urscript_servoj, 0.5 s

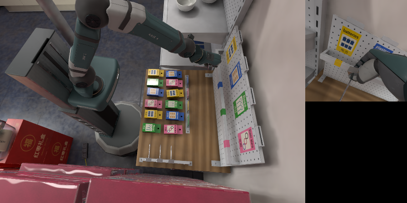R joints -19 25 107 2 23, 637 227 301, 11 29 -95, 99 1 12, 7, tips 16 32 124, 15 62 125, 6 45 63. Torso joints 650. Base. Camera 508 -317 981, -16 38 -91, 97 22 -7
servoj([-0.3300, 0.4295, 1.8616, 0.0346, 0.4064])
rq_move(238)
set_thumb([0.016, 0.032, 0.124])
set_index([0.015, 0.062, 0.125])
set_middle([0.006, 0.045, 0.063])
set_torso([0.650])
set_base([0.000, 0.000, 0.0000])

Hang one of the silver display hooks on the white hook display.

servoj([-0.4170, 0.6127, 1.5574, 0.2043, 0.3401])
rq_move(255)
set_thumb([0.017, 0.042, 0.122])
set_index([0.017, 0.053, 0.122])
